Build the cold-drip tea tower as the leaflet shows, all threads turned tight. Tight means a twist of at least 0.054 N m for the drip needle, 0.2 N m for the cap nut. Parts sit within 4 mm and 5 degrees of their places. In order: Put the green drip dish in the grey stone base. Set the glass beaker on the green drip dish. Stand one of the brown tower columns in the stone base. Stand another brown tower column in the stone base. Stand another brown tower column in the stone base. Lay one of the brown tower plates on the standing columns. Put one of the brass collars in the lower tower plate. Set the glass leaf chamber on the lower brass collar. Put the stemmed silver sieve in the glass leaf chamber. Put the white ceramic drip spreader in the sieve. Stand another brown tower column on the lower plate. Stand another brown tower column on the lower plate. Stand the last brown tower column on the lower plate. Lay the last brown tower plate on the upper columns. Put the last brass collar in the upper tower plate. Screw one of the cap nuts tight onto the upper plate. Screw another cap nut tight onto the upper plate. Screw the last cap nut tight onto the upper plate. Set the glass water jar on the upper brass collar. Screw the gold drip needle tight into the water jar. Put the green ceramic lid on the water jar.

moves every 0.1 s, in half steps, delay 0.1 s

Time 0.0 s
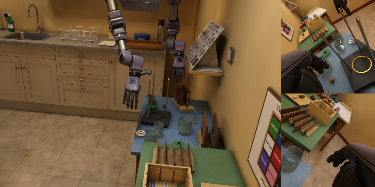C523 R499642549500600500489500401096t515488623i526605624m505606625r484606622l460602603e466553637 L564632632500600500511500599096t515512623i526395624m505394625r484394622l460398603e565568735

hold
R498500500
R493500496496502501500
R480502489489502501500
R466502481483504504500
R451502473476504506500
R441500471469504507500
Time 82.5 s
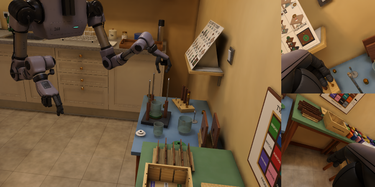C523 R402633504499600495577498436096t515488623i526605624m505606625r489540567l473537560e334615577 L538611606508599493401507491030t515476625i522431625m505431625r489460566l473463559e455613643

L423504501500538510500
L428524500502536509500
L432538500505536505500
L434546500505538503500
L437550503506536501500
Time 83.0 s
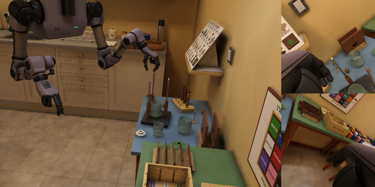C523 R402633504499600495577498436096t515488623i526605624m505606625r489540567l473537560e334615577 L519613607500600495403502524030t515476625i522431625m505431625r489460566l473463559e444617652

L438554507504536499500
L435554511505536497500
L433556514505536495500
L439550514506532493500
L451540515504526493500
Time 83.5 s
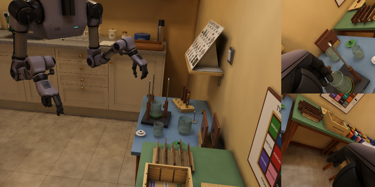C523 R402633504498600495577498436096t515488623i526605624m505606625r489540567l473537560e334615577 L501627610502600500417501555030t515476625i522431625m505431625r489460566l473463559e422617662

L467526510503518495500
L484512506
hold
hold
hold
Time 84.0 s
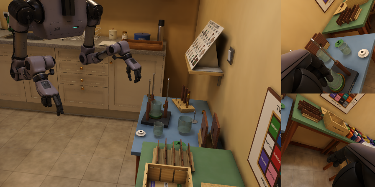C523 R402633504499600495577498436096t515488623i526605624m505606625r489540567l473537560e334615577 L494633612506600502425503566030t515476625i522431625m505431625r489460566l473463559e410615667

B501499502
B503498508
B506497516
B509495524
B512493533
B515492541
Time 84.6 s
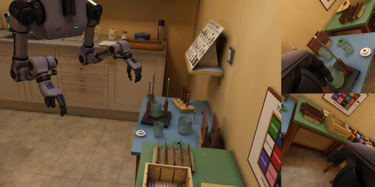C523 R408633502499600495580498440096t515488623i526605624m505606625r489540567l473537560e337615572 L495633615505600503422503563030t515476625i522431625m505431625r489460566l473463559e409615665

B517491548
B520490555
B522488562
B524487566
L500500500500500500500 B526487573
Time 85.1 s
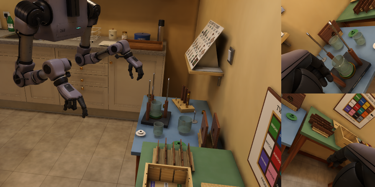C523 R432633499500600494590498456096t515488623i526605624m505606625r489540567l473537560e350616555 L497633625505600503412503547030t515476625i522431625m505431625r489460566l473463559e404615660

B528486577
B529486579
B530485582
B530485582
B531485585
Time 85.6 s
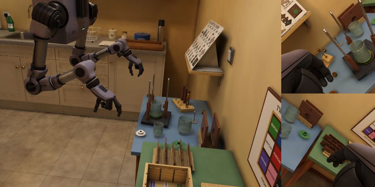C523 R470633503501600494598498483096t515488623i526605624m505606625r489540567l473537560e376616533 L497633642504600504402503520030t515476625i522431625m505431625r489460566l473463559e397615650

B531485583
B531485584
B530485581
B528486577
B526487572
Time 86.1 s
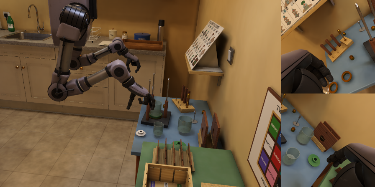C523 R509633519503600495599498514096t515488623i526605624m505606625r489540567l473537560e410616519 L491633660502600505401503489030t515476625i522431625m505431625r489460566l473463559e394615636

B525488569
B523488563
B521489557
B518490550
B516492545
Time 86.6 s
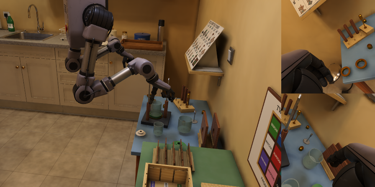C523 R535633540504600496593498538096t515488623i526605624m505606625r489540567l473537560e438616516 L483633673501600506406503465030t515476625i522431625m505431625r489460566l473463559e395615626

B513493536
B510494528
B507496519
B503498510
hold
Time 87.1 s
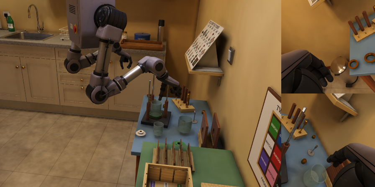C523 R546633553504600496587498549096t515488623i526605624m505606625r489540567l473537560e453616517 L478633678500600506411503454030t515476625i522431625m505431625r489460566l473463559e396615620

hold
hold
hold
hold
hold
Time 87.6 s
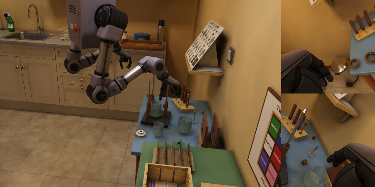C523 R546633554504600497587498550096t515488623i526605624m505606625r489540567l473537560e454615516 L477633678500600506412503453030t515476625i522431625m505431625r489460566l473463559e396615620

R521498483506508501500t500503501i500497501m500497500
R544498466514516503500t500506501i499494501m500493500
R563498454519522505500t500509501i499491501m500490500
R570500458525524508500t500510501i499490500m500489500
R572506458527526509500t500510500i499490500m500490500
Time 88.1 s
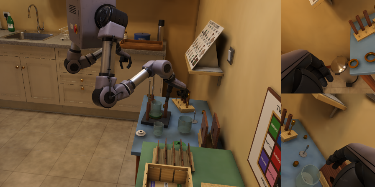C523 R555633547502600507592496538087t515496624i525597626m505598625r489540567l473537560e465610495 L478633678500600506412503453030t515476625i522431625m505431625r489460566l473463559e396615620

R575510455525528506500t500511500i499490500m500490500
R578514451528526505500t500511500i499490500m500489500
R578516451528524503500t500511500i499490500m500489500
R581518446529524501500t500511500i499489500m500489500
R579522448531522500500t500510500i499489500m500489500
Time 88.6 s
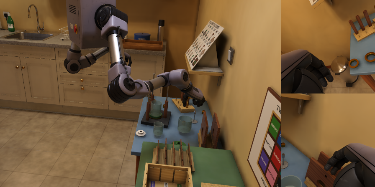C523 R576636535500595531599495515054t515512625i524581626m505581625r489540567l473537560e486588466 L478633678500600506412503453030t515476625i522431625m505431625r489460566l473463559e396615620

R571528454531522500500t500509500i499489500m500489500
R559534461529522501500t500509500i499494500m500495500
R542542471528522503500t500503500i500496500m500496500
R532546479528524505500t500504500m500498500
R522542485526522504500t500505499i500495499m500496499r500500499l500500499
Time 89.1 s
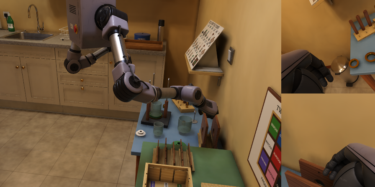C523 R592644526506583555600496494030t515524625i522569626m505569625r489540567l473537560e491586466 L477633678500600506412503453030t515476625i522431625m505431625r489460566l473463559e396615620

R515534491520516503500t500501500i500499500m500499500l500500499
R506520493510510502500t500501500l500501500
Rt500499500i500502500l500500501
R500502500
hold
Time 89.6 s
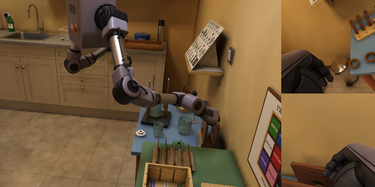C523 R595649524511576564599500483026t515526624i522567625m505568625r489540566l473538560e490592471 L477633678500600506412503453030t515476625i522431625m505431625r489460566l473463559e396615620

hold
hold
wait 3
R500518500
R500538500500498500500
R498550500
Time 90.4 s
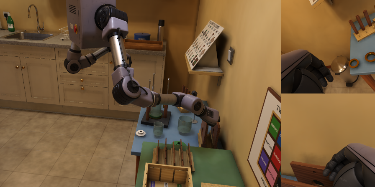C523 R595651524511577563599500483027t515526624i522568625m505568625r489540566l473537560e490593472 L478633678500600506412503453030t515476625i522431625m505431625r489460566l473463559e396615620

R499550498
R500544500
R500534502
R500520500
hold
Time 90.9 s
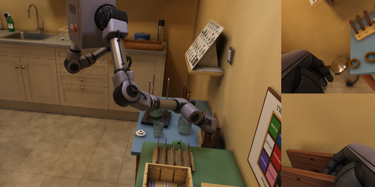C523 R595662524510576564599500484027t515526624i522568625m505568625r489540566l473537560e490599479 L477633678500600506412503453030t515476625i522431625m505431625r489460566l473463559e396615620

hold
Rt500501500i500499500m500498500
Rt500505500i500495500m500495500
Rm500495500
Rt500504500i500495500m500495500
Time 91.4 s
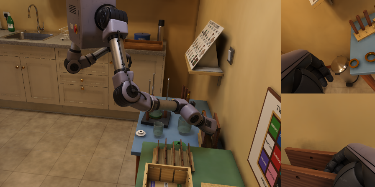C523 R595663524510577564599500484024t515527624i522567625m505566625r489540566l473537560e490600480 L477633678500600506412503453030t515476625i522431625m505431625r489460566l473463559e396615620

Rt500504500i500495500m500495500
Ri500495500m500495500
Rt500504500i500495500m500495500
Rt500504500i500495500m500495500
Rt500499500i499495500m500499500
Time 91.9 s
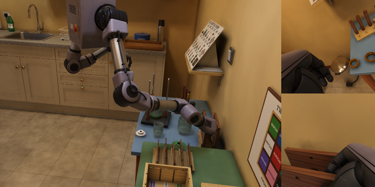C523 R595663524510577563599500484010t515533624i521559625m505558626r489540566l473537560e490600480 L477633678500600506412503453030t515476625i522431625m505431625r489460566l473463559e396615620

Rt500507498i500496499m500496498l500500499
Rt502524490i499490495m500489493r500500498l500500498
Rt505539481i499483491m500483490r500500497l500500497
R500496500t506541478i498480490m500481489r500500497
R500480500r500500497l500500497
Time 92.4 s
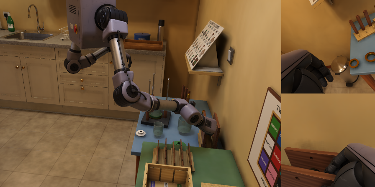C523 R595663524510577563599500484006t515535624i521556625m505556625r489540564l473537558e490600480 L477633678500600506412503453030t515476625i522431625m505431625r489460566l473463559e396615620

R500462500r500500497
R500450498l500500498
R500446498r500501497l500500498
R500450500
R500458502r500501497l500501498
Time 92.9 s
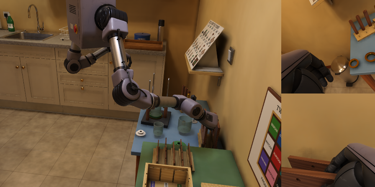C523 R595654524510577563599500484005t514536624i521556625m505556625r489541560l473537555e490595474 L477633678500600506412503453030t515476625i522431625m505431625r489460566l473463559e396615620

R500476502
hold
Ri498479490r500501499l500501498
hold
R500494502502500500500
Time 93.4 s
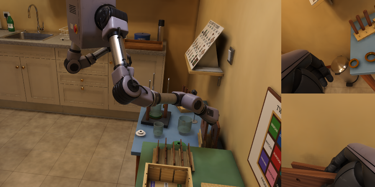C523 R594648524510577563599500484005t514536624i521556625m505556625r488542557l473539552e490591470 L477633678500600506412503453030t515476625i522431625m505431625r489460566l473463559e396615620

R491476512504502507500
R479454526508504516500
R466436539513508524500
R457426549516508529500
R449426557515508531500
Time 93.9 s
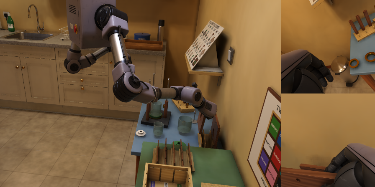C523 R590640529505574567597511481005t514536624i521556625m505556625r488543556l472539551e491585465 L477633678500600506412503453030t515476625i522431625m505431625r489460566l473463559e396615620

R444428560515510532500
R439432563514510534500
R439434563513510532500
R443434564513508532500
R449432565513508532500
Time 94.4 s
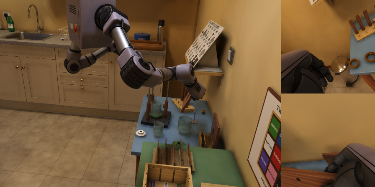C523 R575621546492565576588541475005t514536624i521556625m505556625r488543556l472539551e500566456 L477633678500600506412503453030t515476625i522431625m505431625r489460566l473463559e396615620

R463426565516506533500
R476422564521506532500t508539479l500501500e534488513
R490428555523504531500
R494440550526502529500
R490452547525500531500
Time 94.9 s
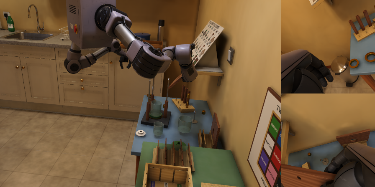C523 R565601562481548586571567478005t516536624i521557625m505555624r488543556l472540551e509559458 L477633678500600506412503453030t515476625i522431625m505431625r489460566l473463559e396615620

R485464542523500531500t505539478i498478489m500484491
R477476542520498534500
R472486536516496535500
R467496535514494536500
R464508530510494535500
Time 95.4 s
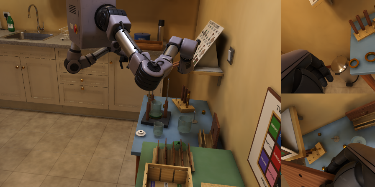C523 R560591574470523593547588493005t517535624i521557625m505554624r488543556l472540551e511574466 L477633678500600506412503453030t515476625i522431625m505431625r489460566l473463559e396615620

R461522525507490537500
R460536519506486534500
R464552512506482532500
R466568506507480531500
R471576501510478525500
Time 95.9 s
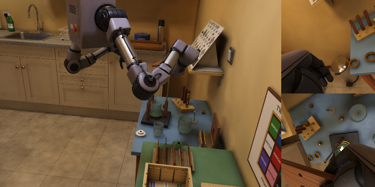C523 R549598580456505590516599502005t517535624i521556625m505554624r488543556l472540551e508590478 L477633678500600506412503453030t515476625i522431625m505431625r489460566l473463559e396615620

R476580498512480519500
R486566499510486511500t504539478m500485492
R494548499
R500524500
hold
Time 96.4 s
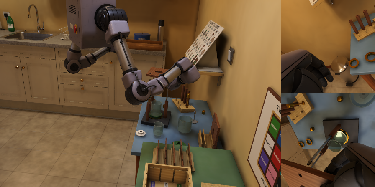C523 R543616580444490582500599512005t516535624i521556625m505555624r488543556l472540551e501602489 L477633678500600506412503453030t515476625i522431625m505431625r489460566l473463559e396615620

hold
R500500500
hold
R501508502503500495500
R503514503506500491500
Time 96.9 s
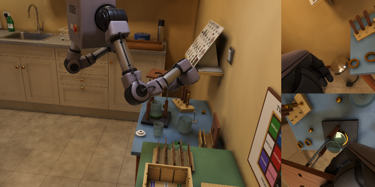C523 R543617579444491583501599511005t516535624i521556625m505555624r488543556l472540551e501602489 L477633678500600506412503453030t515476625i522431625m505431625r489460566l473463559e396615620

hold
R500502500502500499500t503539478
hold
hold
R500500502500500502500
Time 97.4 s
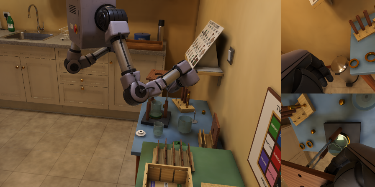C523 R544619580444491582505599514005t515535624i521556625m505555625r488543556l472540551e500603490 L477633678500600506412503453030t515476625i522431625m505431625r489460566l473463559e396615620

R500500502499500504500
hold
hold
R500506500500498502500
R500512502499498506500
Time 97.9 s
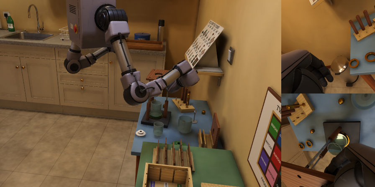C523 R544619580444491582503599513005t515535624i521556625m505555625r488543556l472540551e500603491 L477633678500600506412503453030t515476625i522431625m505431625r489460566l473463559e396615620

R500514502497500505500
R500512500497500505500
R500508500
hold
hold
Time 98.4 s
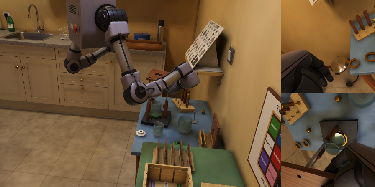C523 R544622580444490582499599511005t515536624i521557625m505556625r488543556l472540551e500605493 L477633678500600506412503453030t515476625i522431625m505431625r489460566l473463559e396615620

hold
R498496500
R498494500
R496494499
R499498498
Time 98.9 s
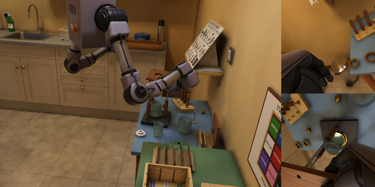C523 R543621580444491582499599511005t515536624i521557625m505556625r488543556l472540551e500605493 L477633678500600506412503453030t515476625i522431625m505431625r489460566l473463559e396615620

hold
R504500501
hold
R501498504
R499500504t506538479i498477489m500483491
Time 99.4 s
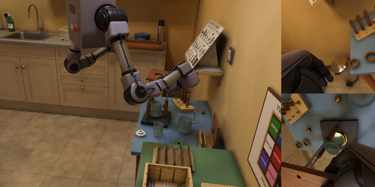C523 R544621580444491582499599511005t515536624i521557625m505556625r488543556l472540551e500604493 L477633678500600506412503453030t515476625i522431625m505431625r489460566l473463559e396615620

R497500503
hold
R496498501
R496500499
R499500498
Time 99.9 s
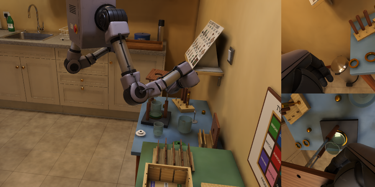C523 R543621580444491582499599511005t515536624i521557625m505556625r488543556l472540551e499605493 L477633678500600506412503453030t515476625i522431625m505431625r489460566l473463559e396615620

R501500496
R503500497
R502504500
R501506502
hold
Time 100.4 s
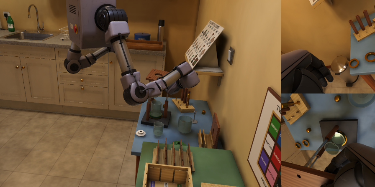C523 R543621580444491582499599511005t515536624i521557625m505556625r488543556l472540551e499604492 L477633678500600506412503453030t515476625i522431625m505431625r489460566l473463559e396615620

hold
R500500502
hold
R500498502
R500490500
R500480500
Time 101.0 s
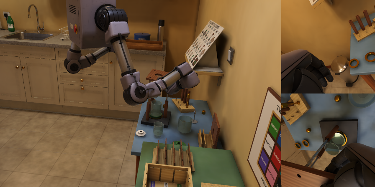C523 R543622580444491582499599511005t515536624i521557625m505556625r488543556l472540551e499605493 L477633678500600506412503453030t515476625i522431625m505431625r489460566l473463559e396615620

R500476500
R500480500
R500488500
hold
hold
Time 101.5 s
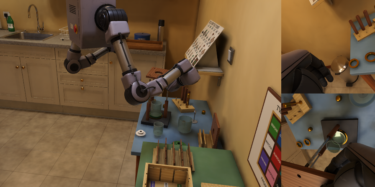C523 R543617580444491582499599510005t515536624i521557625m505556625r488543556l472540551e501603491 L477633678500600506412503453030t515476625i522431625m505431625r489460566l473463559e396615620

hold
R502504500496496493500
R504506501493496488500
R503504503
R500502500499498498500
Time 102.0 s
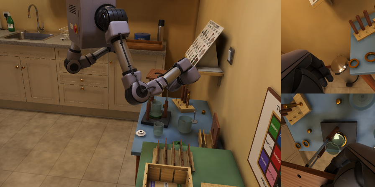C523 R544618580442496581504600508005t515536624i521557625m505556625r488543556l472540551e501604492 L477633678500600506412503453030t515476625i522431625m505431625r489460566l473463559e396615620

hold
hold
R502500500502502500500
R500500498504504501500
R500500498
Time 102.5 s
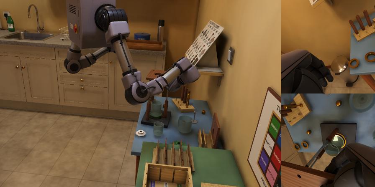C523 R544618580441497581505600507005t515536624i521557625m505556625r488543556l472540551e501604493 L477633678500600506412503453030t515476625i522431625m505431625r489460566l473463559e396615620

hold
hold
hold
R500506500
R498512500
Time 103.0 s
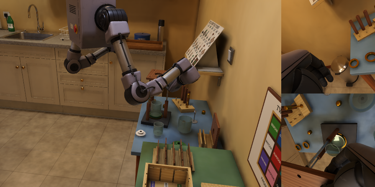C523 R544618580442496582505600508005t515536624i521557625m505556625r488543556l472540551e501604492 L477633678500600506412503453030t515476625i522431625m505431625r489460566l473463559e396615620

R498516500
R500514500
R500508502
hold
R500500500
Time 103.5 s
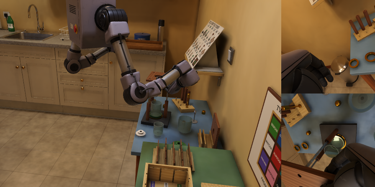C523 R544622580443496582505600508005t516536624i521557625m505556625r488543556l472540551e499605493 L477633678500600506412503453030t515476625i522431625m505431625r489460566l473463559e396615620

hold
R500504500
R500526500
R500554500
R500578500i498476488
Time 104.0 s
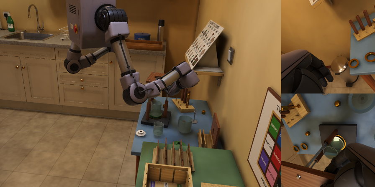C523 R544625580442496582505600508005t516536624i521557625m505556625r488543556l472540551e499606494 L477633678500600506412503453030t515476625i522431625m505431625r489460566l473463559e396615620

R500590502
R500594502
R500594502
R500578500
R498562500
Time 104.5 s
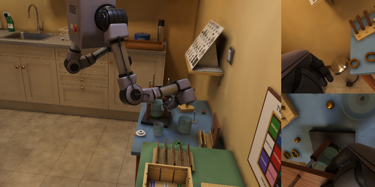C523 R544649580442495581504600509005t516536624i521557625m505556625r488543556l472540551e494611505 L477633678500600506412503453030t515476625i522431625m505431625r489460566l473463559e396615620

R500544500
R500530500
R500516502
hold
hold
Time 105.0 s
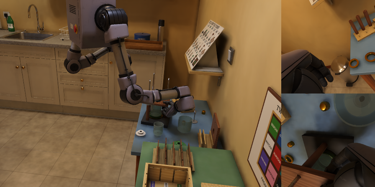C523 R544658580442496582505600509005t515536624i521557625m505556625r488543556l472540551e494613510 L477633678500600506412503453030t515476625i522431625m505431625r489460566l473463559e396615620

Rt503530487i499482492m500488494 L520518503500510500500t500501500i500499500m500498500
R501500496t501511497i500494498m500496499 L544536507501520502500t500505500i500495500m500495500
R514502479t500499500i500501500m500501500 L564552508500526502500t500508500i501492500m500492500
R529502460498500500500 L576562509498532501500t501510500i501490500m500490500
R536498447498498493500i500501500 L582566510496532501500t501511500i501489500m500489500
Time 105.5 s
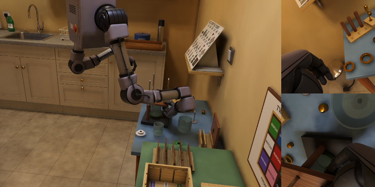C523 R545659577442496582505600508009t515533625i521557625m505556626r488543556l472540551e495612509 L488642680499600506406501467042t515482625i523424625m505425625r489460566l473463559e402617622

R531496450498494485500t500501499i500501500m500501500 L583564513496530501500t500511500i501489500m500489500
R520492460496490476500t500499499i500503500m500503500 L585566513496528501500t500509500i501491500m500491500
R512488470495486470500t500495500i501507500m500508500r500499503l500499502 L583566515496526499500
R506486475494484466500t500494500i501507500m500509500r500499505l501498505 L581566514498522500500i500498500
R504484476494484466500t500496501m500506500r500499505l501498506 L581568514500520500500
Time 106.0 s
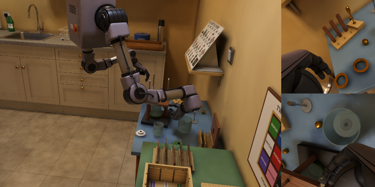C523 R551657566436511576523597506017t515530624i522563625m505562625r488542558l472539552e499609502 L510660683499600502400499493069t515495625i524411625m505411625r489460566l473463559e421618632

R503484478496484468500r500499505l500499505 L576572509500520498500
R503482478496484468500i500501500r500499505l500500504 L568574509499520498500
R502482482493484469500r500499504l500500502 L548562506499514498500
R500482482493482469500 L532550506499510498500
R498480483494482468500 L514528501
